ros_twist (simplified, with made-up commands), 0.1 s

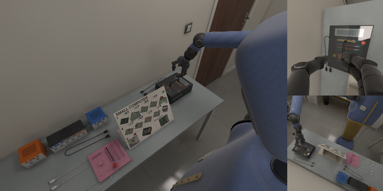R 739 -650 236, 40 -3 -92, -92 5 -40, 38, tips 0 -31 177, 15 30 179, -15 29 179. Base. Camera 135 196 1065, 52 -42 -74, -65 -76 -3

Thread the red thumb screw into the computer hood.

twist: {linear: {x: -0.002, y: 0.032, z: 0.226}, angular: {x: 0.00, y: 0.00, z: 0.00}}
gripper: {position: 0.038}
thumb: {thumb_x: 0.000, thumb_y: 0.000, thumb_z: 0.000}
index: {index_x: 0.000, index_y: 0.000, index_z: 0.000}
middle: {middle_x: 0.000, middle_y: 0.000, middle_z: 0.000}
cmd_vel: {linear: {x: 0.000, y: 0.000}, angular: {z: 0.00}}
